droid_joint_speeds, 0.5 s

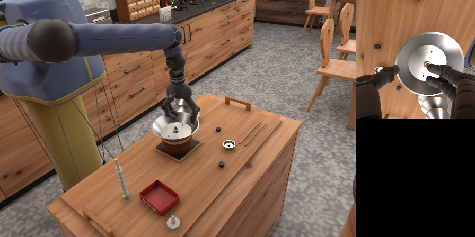R joints 103 18 -107 101 -75 9 -11, 744 23 197, 2 0 -100, -100 -6 -2, 64, tips 0 -51 177, 15 35 164, -15 35 163. Torso joints 717. Base. Camera 1296 -821 863, -47 69 -55, 85 51 -8

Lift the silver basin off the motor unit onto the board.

[0.12, -0.04, -0.19, 0.18, 0.21, 0.03, 0.56, 0.75, 0.000, 0.033, -0.029, 0.000, -0.007, -0.001, 0.000, -0.005, -0.001, -0.001, 0.000, 0.000, 0.000]
